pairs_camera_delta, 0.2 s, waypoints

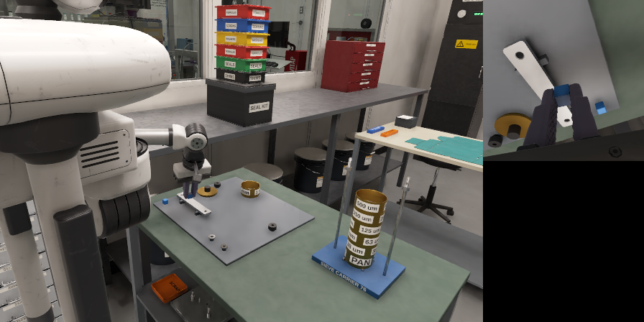R -173 109 1083, -17 81 56, -87 15 -48, 15. Base. Camera 1440, 4 -93 -37

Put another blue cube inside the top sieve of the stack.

position x=+46 y=-4 z=-32 rotation rx=-1.0 ry=+7.4 rz=+2.9 grip=-3 | base forward=+0 left=+0 turn_left=+0.0
